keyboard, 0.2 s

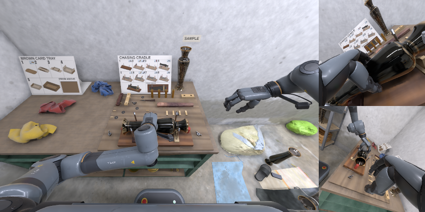R 352 379 333, -23 97 5, -96 -24 17, 39, tips 17 19 124, 26 74 124, 6 74 124, -13 40 66. L -32 499 319, -1 97 26, 2 26 -97, 63, tips 17 -2 124, 27 -82 125, 6 -80 124, -15 -78 121. Base. Head 0 47. Camera 600, 0 73 68, 100 0 0

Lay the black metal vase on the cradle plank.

L> f3 x15
